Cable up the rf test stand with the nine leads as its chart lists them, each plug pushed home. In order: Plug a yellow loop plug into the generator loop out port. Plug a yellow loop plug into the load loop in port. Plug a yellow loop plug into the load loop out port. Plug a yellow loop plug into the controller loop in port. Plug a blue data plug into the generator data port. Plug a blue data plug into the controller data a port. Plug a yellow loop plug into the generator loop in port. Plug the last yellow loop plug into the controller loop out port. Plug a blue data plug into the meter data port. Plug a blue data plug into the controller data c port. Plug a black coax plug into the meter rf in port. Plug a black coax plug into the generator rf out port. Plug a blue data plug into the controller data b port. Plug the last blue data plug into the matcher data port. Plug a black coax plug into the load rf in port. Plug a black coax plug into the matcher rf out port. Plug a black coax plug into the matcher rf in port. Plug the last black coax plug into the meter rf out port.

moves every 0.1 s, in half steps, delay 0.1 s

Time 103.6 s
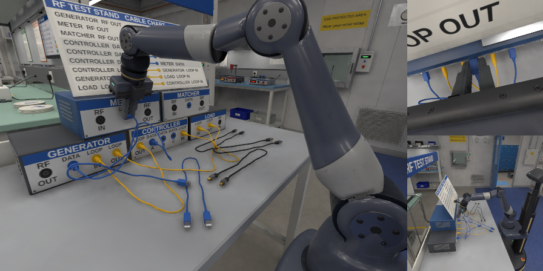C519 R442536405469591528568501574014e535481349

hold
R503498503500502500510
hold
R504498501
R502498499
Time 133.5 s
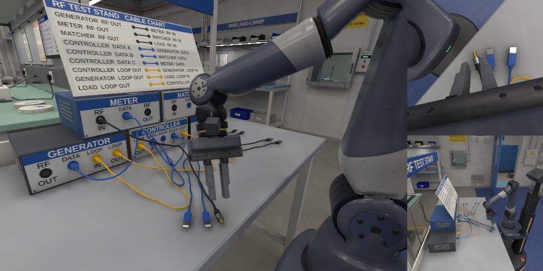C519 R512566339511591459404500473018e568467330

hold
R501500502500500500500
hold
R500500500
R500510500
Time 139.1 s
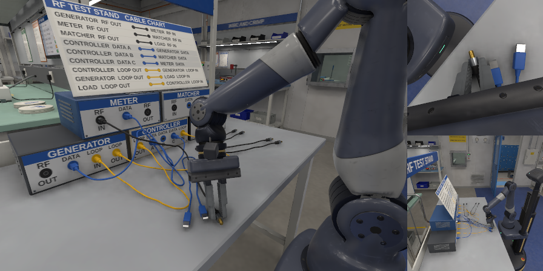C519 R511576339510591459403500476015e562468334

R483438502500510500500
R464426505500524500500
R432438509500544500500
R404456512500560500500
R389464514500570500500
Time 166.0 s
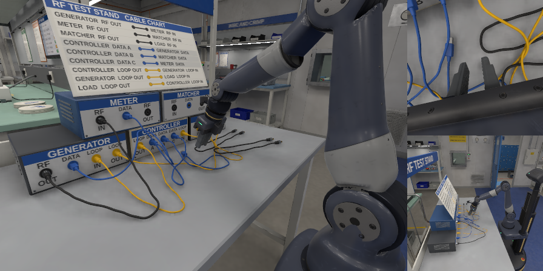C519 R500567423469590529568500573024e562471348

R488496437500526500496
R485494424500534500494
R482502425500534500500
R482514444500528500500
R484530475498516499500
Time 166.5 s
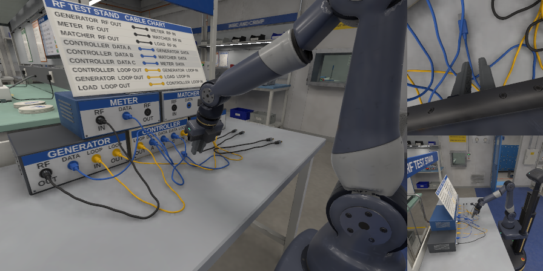C519 R496568405477591536585500553015e563468339

R489540503
R492536514
R497526512
R498512506
R501504502
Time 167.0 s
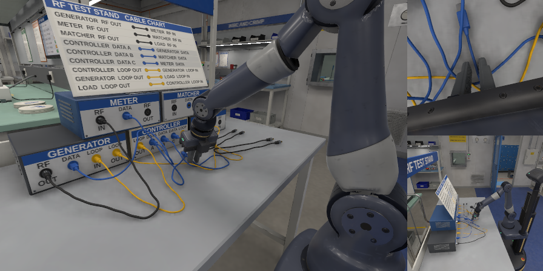C519 R493576406479591536587500549015e557471343

hold
hold
R501498498500500500485
hold
R502500501
hold
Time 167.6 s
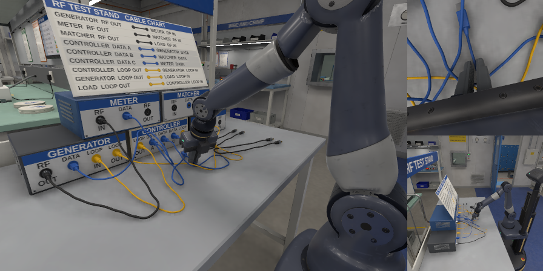C519 R493576405479591536587500549004e557470343

hold
R510494501
R520492501
R529492501
R532492502
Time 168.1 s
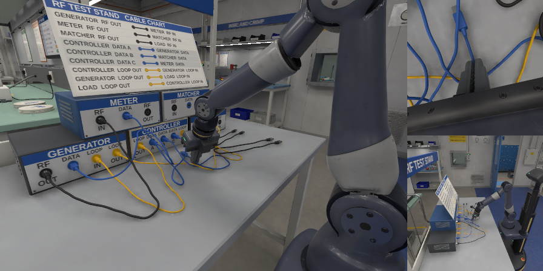C519 R496575406479591536587500549003e558470342

R534496503
R536498503
R532500502
R529500501
R516498500
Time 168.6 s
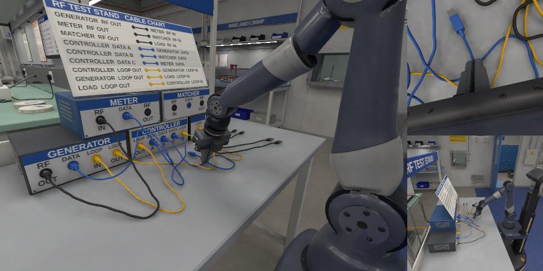C519 R504575407479591536587500549003e564469340

R506498500500500500510
hold
hold
hold
R502498501500500500506
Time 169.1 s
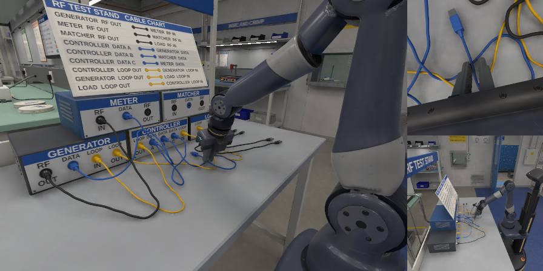C519 R506574407479591536587500549013e565468339

R499488504
R495478511500502500504
R487474526
R478474544500502500500
R471482555500504500500
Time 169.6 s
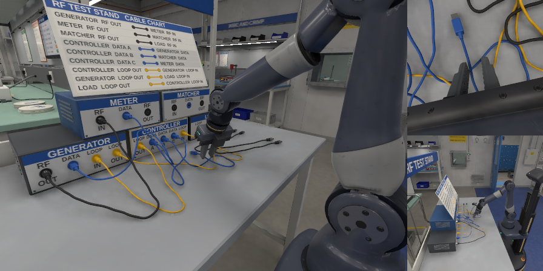C519 R504570411480591536587500549023e564469341

R471490556500506500500
R477496548
R486498531502502501500
R492498514
hold
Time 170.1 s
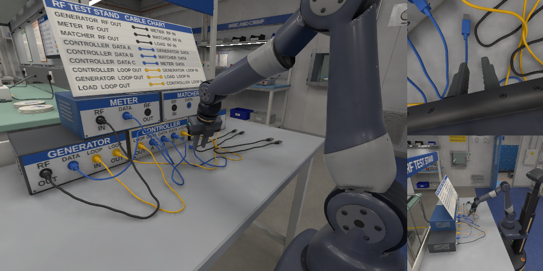C519 R498568422481591537589500546023e558471347

hold
hold
R495498513502502507500
R486496529504506516503
R479496540507508520500
R476496545509508521500
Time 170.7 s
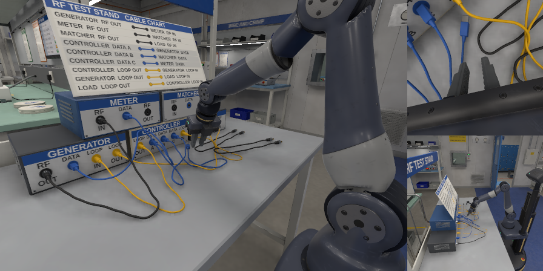C519 R496568426477589539590504544026e557472349

R477496541507508520500
R481498532506508516500
R491496518506504510500
hold
R502498501
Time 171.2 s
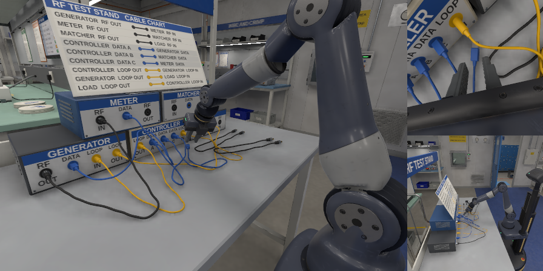C519 R490567435466582546591516539026e555474353

hold
R500502500
R496510507
R490520514
R487526517
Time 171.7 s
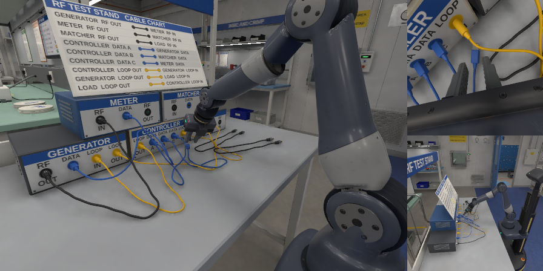C519 R489569437466582546591516539026e554475355

R488530515
R491524512
R494520509
R497510503
R500502500500500500480
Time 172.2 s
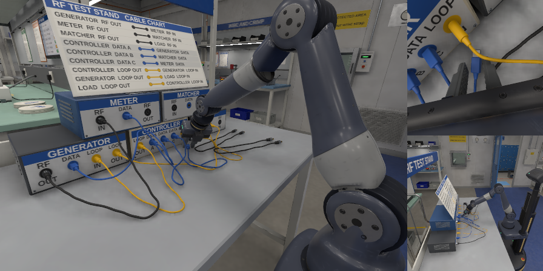C519 R487575440466582546591516539026e550478360

hold
hold
hold
R503500497
R509492488500498500500
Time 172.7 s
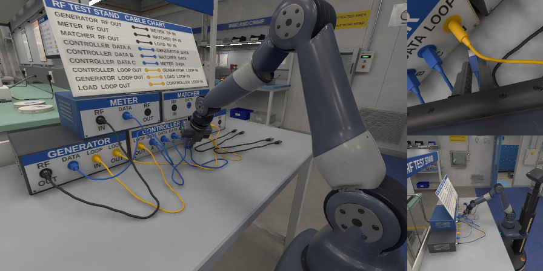C519 R486575440466582546591516539014e550478360

R519482476501492498500
R531464467503484495500
R545452462504476493500
R559436464504472491500
R570424471504472491500
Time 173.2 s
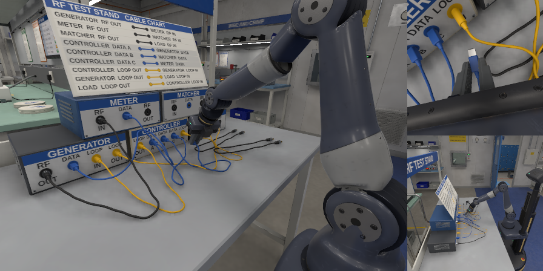C519 R496565432463582543584510554014e561471349

R570410485504474493500
R561402505504478493500
R522402541504480493500
R483412572503482495500
R462438583503484497500
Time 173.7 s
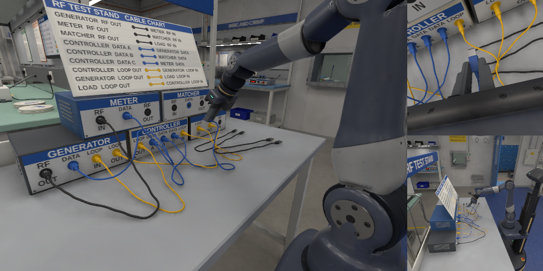C519 R505541437460583538571502570014e568469344

R455460577505488497500
R459482555
R468498535
R483502516
R495500505
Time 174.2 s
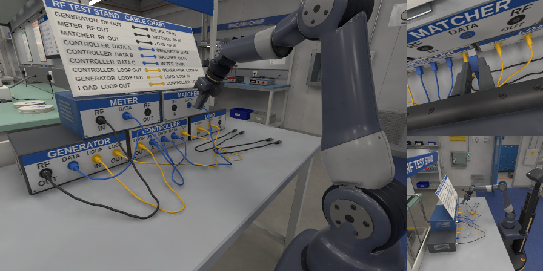C519 R496536450459583538567500574014e562473355

hold
hold
R494500507498500499500
R488498513496498499500
R486500515
R486498513498500499500
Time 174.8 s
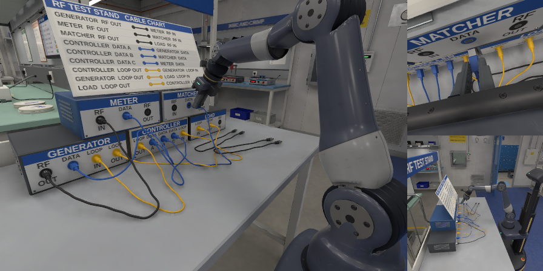C519 R494536452459584536567501574014e560475358

R486498513
R486498513
R486498515
R483500518
R480500520
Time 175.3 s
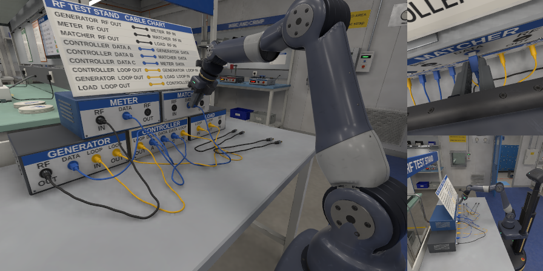C519 R491536455460584535567501574014e557477363

R480500522
R483500518
R485500517505500505500
R494500509
R499500502
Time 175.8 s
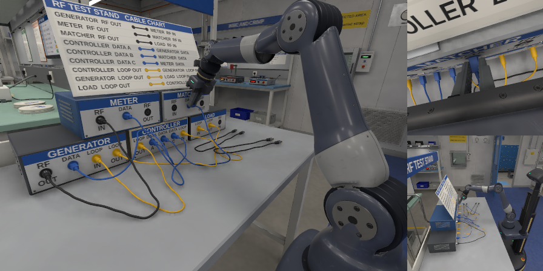C519 R490536456460585534567502574014e556478365

R502500501
hold
hold
R502498501500500500510
R502496499
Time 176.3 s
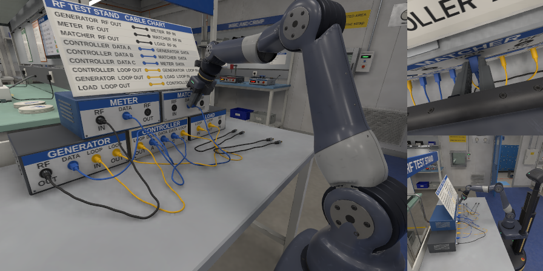C519 R490536456459584535567502574014e556478364

R510484492
R521466485
R546456473500506500500
R575460468500518500500
R602486483499538498500
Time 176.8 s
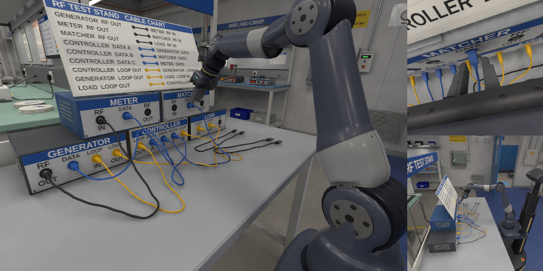C519 R495530453460584536568502573024e560475359

R620514507497556495500
R624530522495566495500
R622536530493570496500
R606544544493572496500
R593554564493576496500
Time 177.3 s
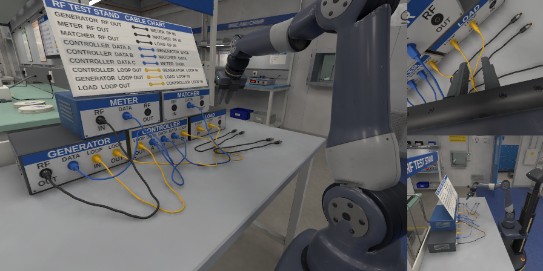C519 R525533455483586547595501531024e568471351

R566560581494574498500
R543564596494572498500
R528568607494570498500
R518570606496566499500
R514574597498560501500
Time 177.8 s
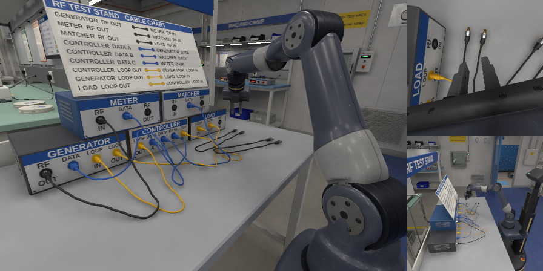C519 R541549478515590541594500465024e561483375

R510570579498550501500
R506562547500530500500
R502552517500512500500
R500526500
hold
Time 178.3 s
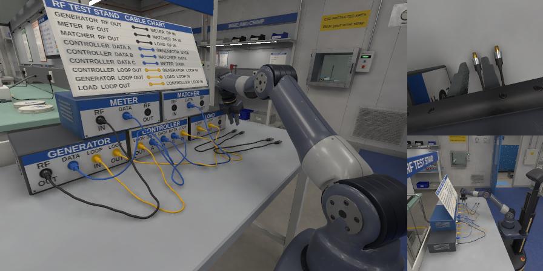C519 R543567495528591530574499433024e554508398

hold
hold
hold
R501510498502500501500
R501522498
R501526498
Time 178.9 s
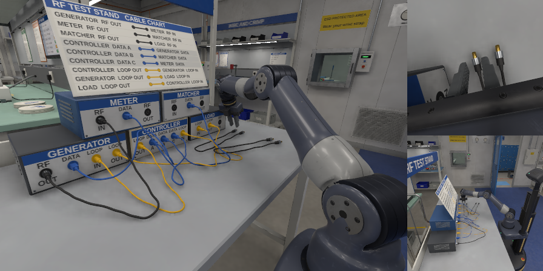C519 R543569495528591531574500433024e554508398

R501526498
R502524499
R502520499
R501510498
R501502498502500501483
